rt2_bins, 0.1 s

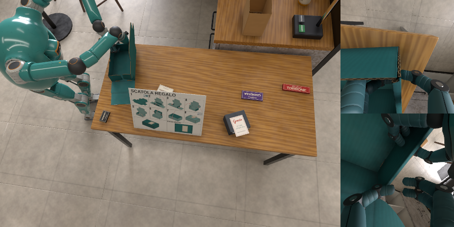R 597 88 87, 6 42 -91, -59 75 30, 14, tips 0 -13 124, 12 18 131, -12 17 130. L 518 73 33, 24 -4 -97, 14 99 -1, 5, tips 0 13 129, 12 -10 131, -12 -8 130. Base. Camera 943 -912 1364, -6 34 -94, 100 -5 -8

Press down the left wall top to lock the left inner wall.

0 128 128 128 128 128 128 189 128 127 129 128 128 128 128 128 128 128 128 128 128 128 128 254 128 129 129 128 128 128 128 127 129 128 128 128
